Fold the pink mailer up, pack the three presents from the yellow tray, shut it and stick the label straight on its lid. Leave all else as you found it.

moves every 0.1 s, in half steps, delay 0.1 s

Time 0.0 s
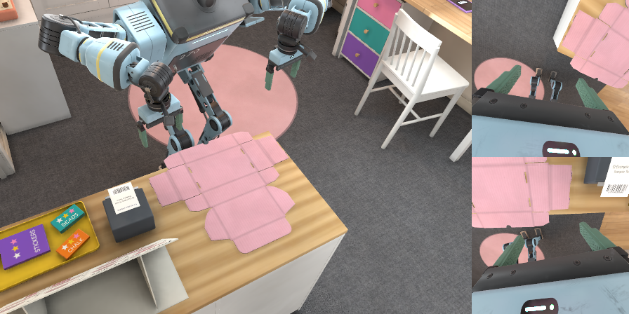C550 R459717449500600500423500436110e389656482 L553707508500600500424500436110e584663578

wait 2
R494500498500502500500
R488500496498504499500
R480500493498506499500
R473502490497506498500
R468504487497508498500e470514511
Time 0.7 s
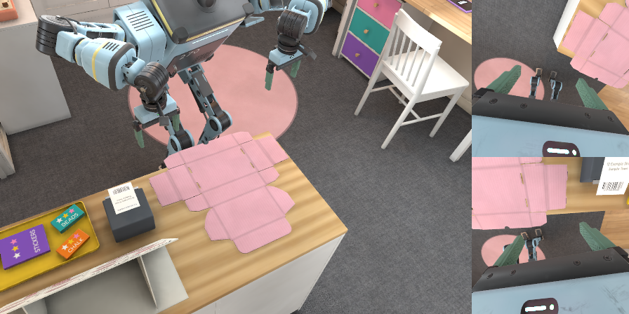C550 R453717448502600499420501440110e385658483 L553707508500600500424500436110e584663578

R462506487497510498500e468516514
R458508487495512496500e462524515
R457512488495514496500e459534512
R458516490496514495500e459540512
R461522492499512494500e460546511
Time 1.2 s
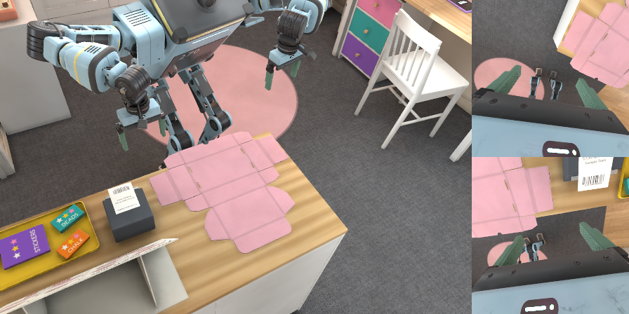C550 R443720445505600495414502449110e374666486 L553706508500600500424500436110e584663578

R466526493499510494500e464552509
R475530497497510493500e468558507
R486536499497508493500
R497538500499506492500
R508538503499504492500e489572495
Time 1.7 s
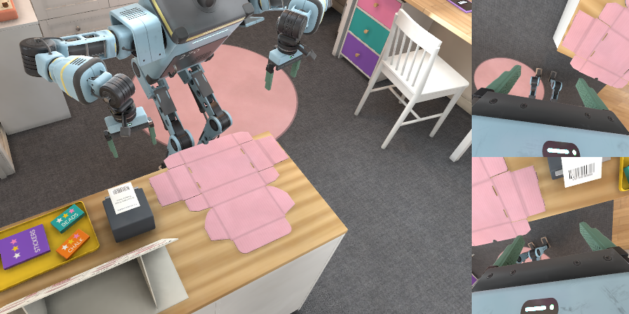C550 R438728444512599493410507456110e366683488 L553706508500600500424500436110e584663578

R521536505497502490500e498576489
R534534507497498490500
R546530508496496492500
R555526510496494492500e529568474
R565518510493492493500e534560473
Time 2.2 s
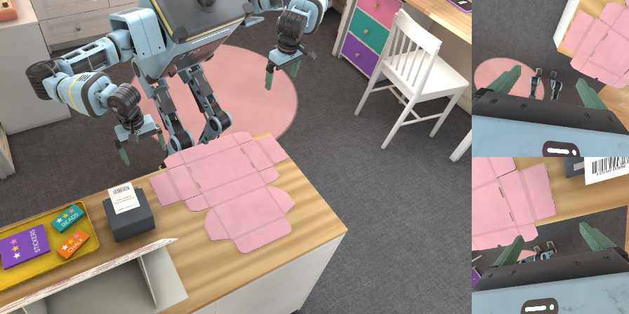C550 R449738446521597490413514453110e369702483 L553707508500600500424500436110e584663578

R569510513493490493500e541548470
R570504516492488494500e547540470
R570498516490488493500e544532473
R572492517489488492500e546524474
R569490518489488495500e549520474
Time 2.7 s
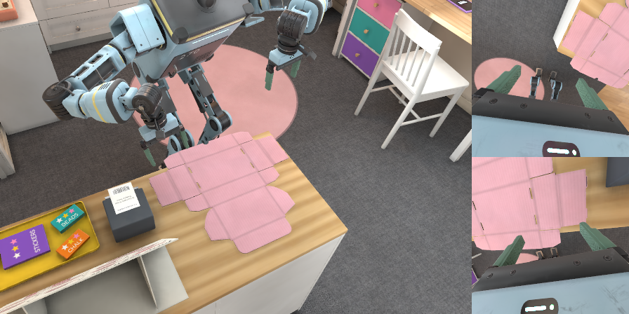C550 R467738449527595484418514444110e381712475 L553706508500600500424500436110e584663578

R563486516488488496500e548514475
R555486515488490496500e545508478
R548486515491490496500e537504483
R541486515492492497500e533500485
R532486513492494497500e527496487
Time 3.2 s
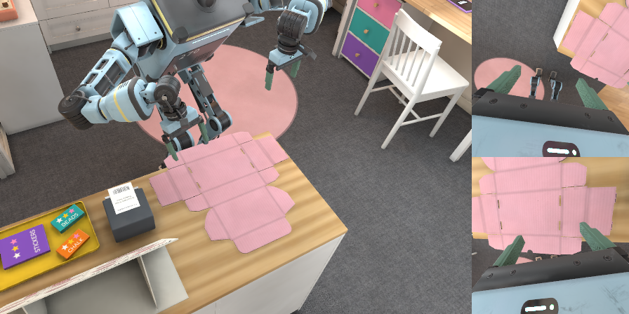C550 R482734453532592478424510435110e393714469 L553707508500600500424500436110e584663578

R525490510494496498500e519498491
R515492506496496499500e514500495
R508496503e507498497
hold
hold
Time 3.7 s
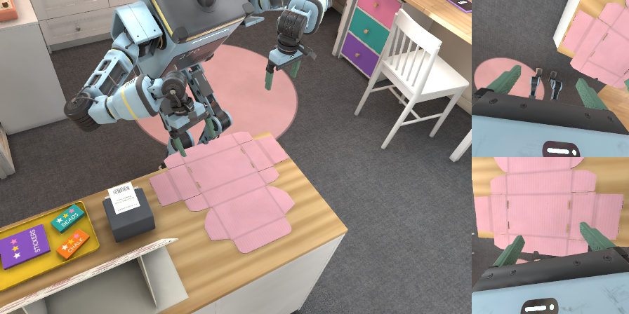C550 R485732455533591475426509433110e397714468 L553707508500600500424500436110e584663578

hold
R500494500 L500494500
R500484500498500499500e503496502 L500484500e504506495
R500472500e505488504 L499472502e505504494
R500464500e506478505 L500462500e501490496
R500454500e509470504 L500452500498500499500e496480495
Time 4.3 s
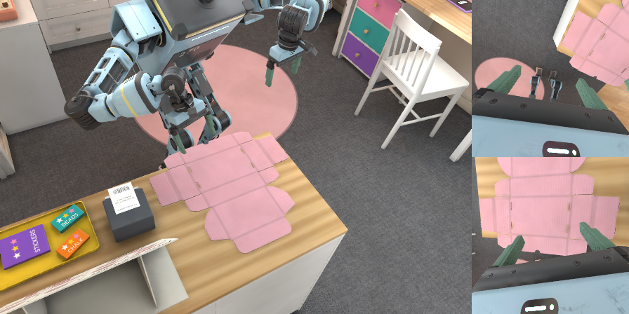C550 R485725455534591475426509433110e398711468 L553699508500600500424500436110e584662577

R500444500e510464503 L500444500e494472495
R500446500e509464501 L500448500e494470495
R500456500e506466502 L500456500e494470498
R501464498e503468502 L500464500e494472498
R500464500e502470504 L500464500e496472499
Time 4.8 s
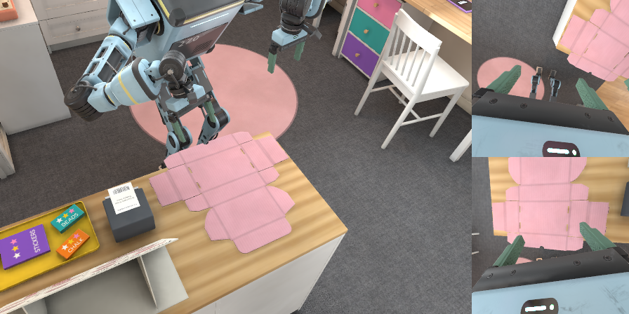C550 R485712455534591475426509433110e400702469 L553686508501600500424500436110e583654576

R500460500e502466504 L500460500e496466499
R500456500498500499500e502462504 L500456500e493464500
R500462500e502466504 L500460500e493468500
R500460500e504466505 L498460499e493468500
R500458500e504462505 L498460499e494464501
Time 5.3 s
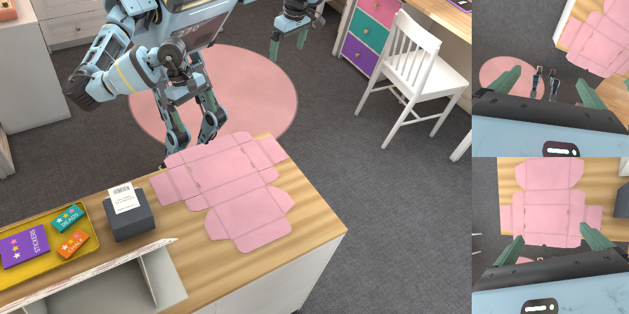C550 R485701455534590474426509433110e401692470 L553675508501600499423500436110e581645576

R500458500e501458506 L500458500498500499500e493460503
R500458500e501458506 L500458500e492462504
R502460501e503462507 L499460502e492464501
R500462500e501462508 L500462500e490464503
R500464500e500462510 L501464498e489464502
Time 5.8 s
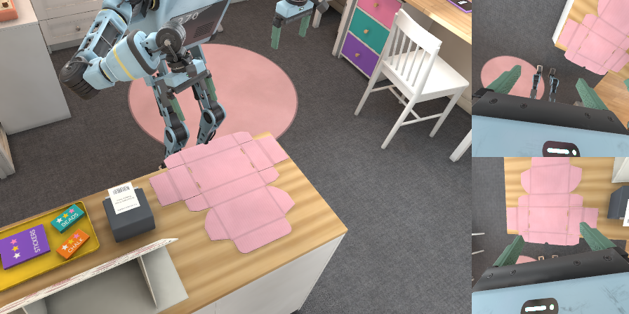C550 R485689455534591474426509433110e401681472 L553663508501600499424500436110e579635577

R500474500e498466513 L501474498502500501500e489470502
R500486500502500501500e498474513 L500486500e490478503
R500500500e501492508 L501500498502500501500e496494499
Le498502496
hold
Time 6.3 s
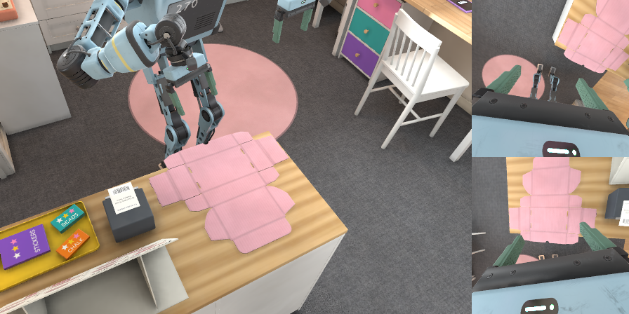C550 R485688455533591476426509433110e401677474 L553662508500600501424500436110e577631577

hold
hold
R500498500
B504497497
B511491493
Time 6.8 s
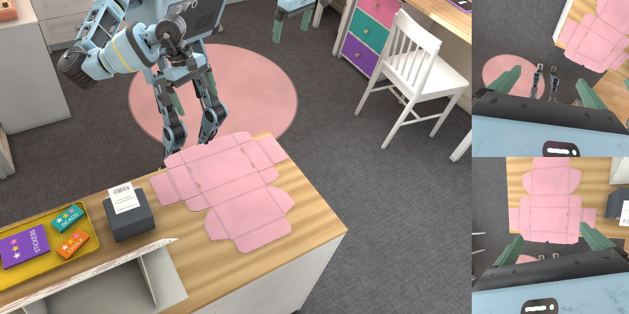C550 R485687455533591475426509433110e400677474 L553661508500600500423500436110e577631576

B519485487
B526479482
B533473477
B538469473
B541466471
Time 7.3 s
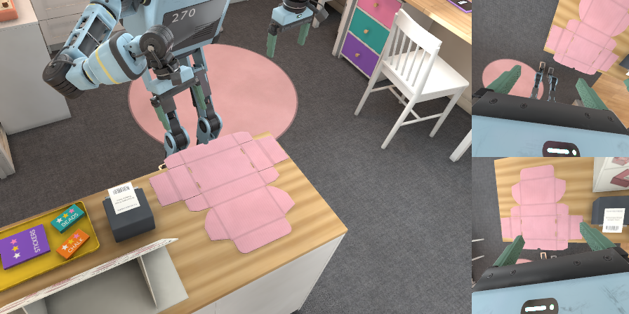C550 R472687430531591472421509440110e391676459 L544661477500600500418500443110e574630548

B542465470
B543465470
B541466471
B538469473
B533473476
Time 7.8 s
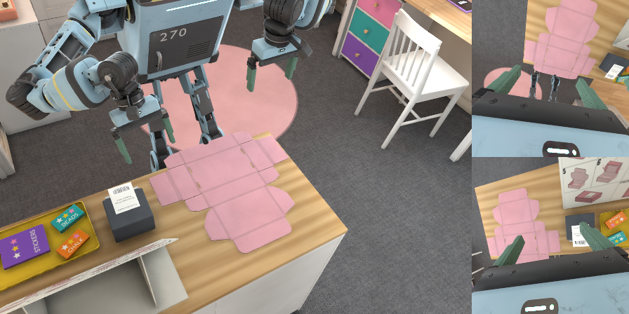C550 R452688401528591469415509449110e375676438 L529661439500600500412500452110e567630506

B527477480
B520483486
L501498506 B513490491
B506496496
hold
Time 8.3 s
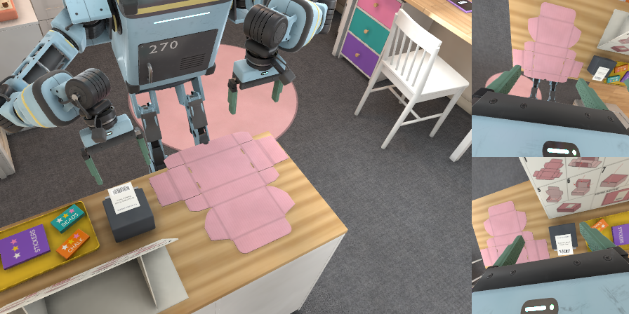C550 R445688391527591468413509452110e367676430 L523661427500600500411500455110e562630488

hold
hold
hold
hold
hold
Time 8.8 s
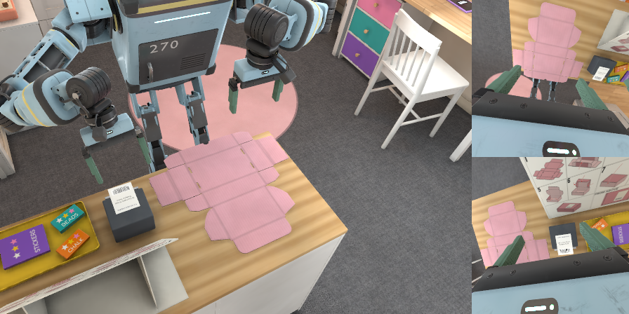C550 R445687391527591468413509452110e367676430 L523661427500600500411500455110e562631489

hold
R524534518 L514548501499466519500e540520524
R549568535500500500493 L526594502496434539493e579558547
R562582540 L529606508500422547500e583582553
R565576540498500499494 L518594516506420549491e574584558
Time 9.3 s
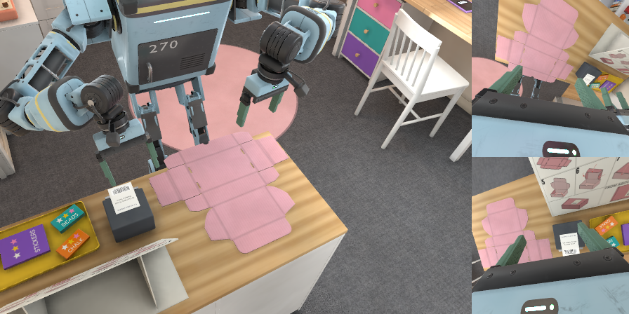C550 R455701398526591468413508452097e371683431 L528680428475597494443480420097e575641496

R562576540 L504582522514422549500e563578563
R562576540498500499493 L496572526519424548494
R563576539 L493560527524424549500
R563580536500502500493 L491552526526428549493
R560578533 L488540523531430549500
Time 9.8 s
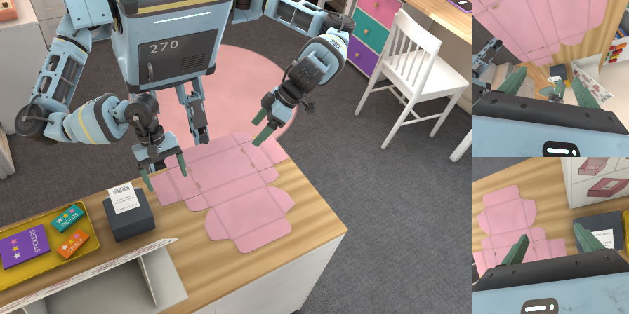C550 R471720407526591467412508453083e384696433 L526696435445582483512487402083e589660513

R558580532503500500494 L485532524534432552494
R557582531 L486524522537434551500
R552578528500500500493 L489516519537436551493
R533550519 L489512515541438552500e516520553
L493508510543440553500
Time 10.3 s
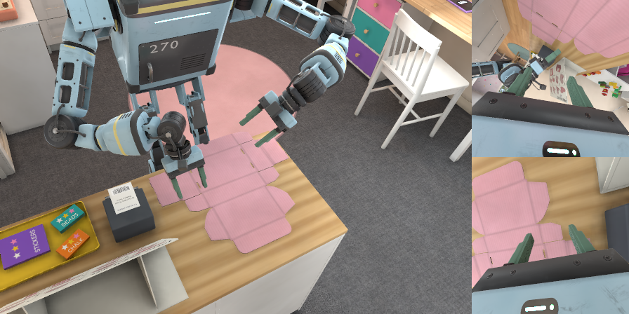C550 R485740414526591468412508453070e395706438 L523702440426558466562538431070e594670529

L496504505545440554500
L499506502545442554500
L504504498546444556500
L508506496549444555500
L512508494549446555500
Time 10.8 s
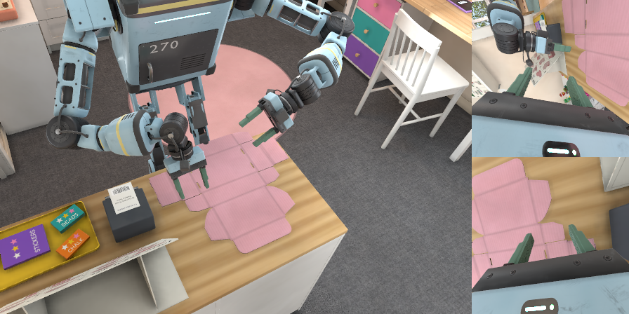C550 R485740414526591468412509453070e395706438 L523704440426539445551586494070e596672539

L516508492546446556500
L520514490547446554500
L521518488549448555500
L523522489549448555500
L525528489549446555500
